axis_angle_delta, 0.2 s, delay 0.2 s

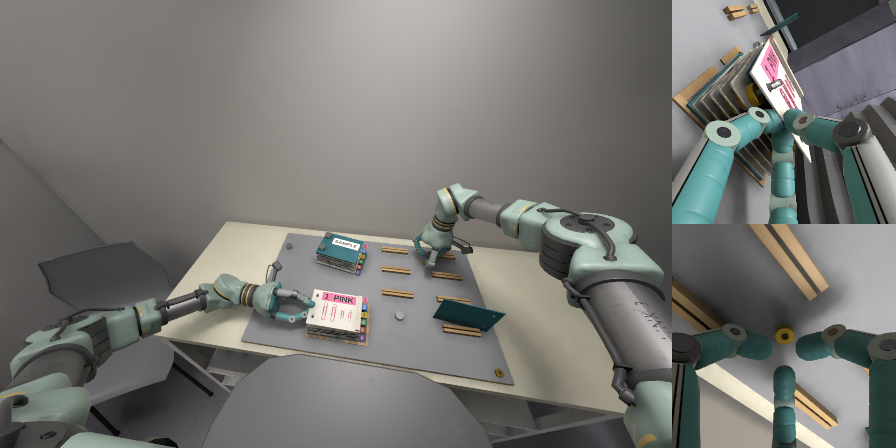R 634 -222 41, 0 1 -100, -34 94 1, 21, tips 0 -18 133, 16 9 132, -16 10 133. L 396 125 68, -1 -100 -5, 3 -5 100, 0, tips 0 7 146, 5 -4 146, -5 -4 146. Base. Camera 109 13 629, 74 11 -67, 15 -99 0

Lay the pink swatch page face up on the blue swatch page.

right position: 0.0 0.0 -1.4; rotation: -1.00 -0.02 0.00 0.5; gripper: 2.1; thumb: 0.0 0.0 0.0; index: 0.0 0.0 0.0; middle: 0.0 0.0 0.0
left position: 0.0 0.0 0.2; rotation: 0.90 -0.32 -0.29 0.1; gripper: 0.5; thumb: 0.0 -0.6 -0.3; index: -0.8 0.5 -0.5; middle: 0.8 0.5 -0.5
base: 0.0 0.0 0.0
